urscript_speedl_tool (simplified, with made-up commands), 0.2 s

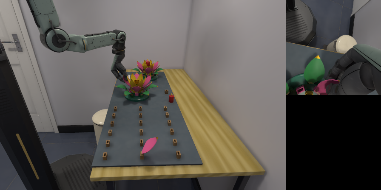R -113 401 971, 54 82 -16, -73 56 38, 0, tips 20 48 148, 30 64 150, 8 65 149, -13 51 67. Base. Camera 509, 0 47 88, 100 0 0

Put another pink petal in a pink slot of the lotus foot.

speedl(in_tool([0.000, 0.008, 0.011, 0.00, 0.00, 0.00]), a=5)
rq_move(255)
set_thumb([0.000, 0.000, 0.000])
set_index([0.000, 0.000, 0.000])
set_middle([0.000, 0.000, 0.000])
set_ring([0.000, 0.000, 0.000])
set_base([0.000, 0.000, 0.00])
